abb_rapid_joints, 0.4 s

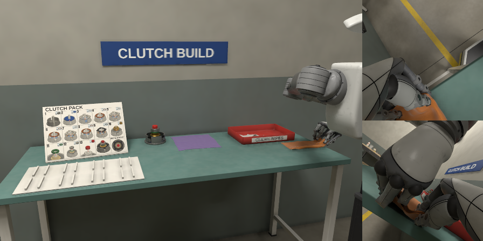R joints 31 54 -39 83 141 -65 -92, 559 -219 25, -1 64 -77, 0 77 64, 0, tips 17 42 136, 27 56 136, 7 57 136, -11 45 62. L joints 86 -7 -91 73 84 -75 8, 473 -214 27, 0 64 -77, 0 77 64, 0, tips 17 -41 136, 26 -54 136, 7 -55 136, -11 -46 61. Torso joints 812. Base. Camera -841 985 564, 94 -23 -25, -24 -97 0
T_ROB_R: MoveAbsJ [31.2,54.3,-39.2,82.9,140.8,-65.3,-92.3], vmax, fine, tool0;
T_ROB_R: g_MoveTo 0.0;
T_ROB_R: Set_thumb [17.0,42.3,136.0];
T_ROB_R: Set_index [27.1,56.4,136.4];
T_ROB_R: Set_middle [6.7,57.0,136.1];
T_ROB_R: Set_ring [-10.8,44.9,61.6];
T_ROB_L: MoveAbsJ [85.7,-6.5,-91.3,73.2,84.0,-74.6,7.6], vmax, fine, tool0;
T_ROB_L: g_MoveTo 0.0;
T_ROB_L: Set_thumb [16.8,-41.0,136.0];
T_ROB_L: Set_index [25.6,-53.9,135.6];
T_ROB_L: Set_middle [7.4,-54.9,136.3];
T_ROB_L: Set_ring [-10.7,-45.7,60.5];
Set_torso [811.5];
Set_base [0.0,0.0,0.0];

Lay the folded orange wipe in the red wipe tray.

T_ROB_R: MoveAbsJ [32.7,56.9,-40.8,88.6,138.1,-60.8,-87.6], vmax, fine, tool0;
T_ROB_R: Set_thumb [19.6,59.7,130.2];
T_ROB_R: Set_index [24.2,47.8,133.7];
T_ROB_R: Set_middle [6.1,50.1,132.7];
T_ROB_R: Set_ring [-10.8,46.3,60.4];
T_ROB_L: MoveAbsJ [85.8,-2.3,-89.9,79.7,82.4,-72.6,10.0], vmax, fine, tool0;
T_ROB_L: Set_thumb [18.8,-58.2,130.5];
T_ROB_L: Set_index [23.9,-47.6,133.5];
T_ROB_L: Set_middle [6.3,-48.0,132.8];
T_ROB_L: Set_ring [-11.1,-46.1,60.1];
